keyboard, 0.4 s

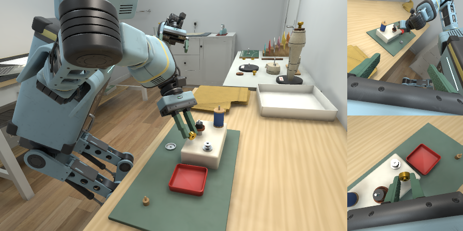R 27 322 514, 33 75 -57, -80 -10 -59, 23. L -9 139 966, -6 44 -90, -95 -29 -8, 110. Camera 420, -3 45 89, 100 6 0

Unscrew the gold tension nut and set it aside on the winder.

R> a8 f17 w2 k5 e2 l10 x23
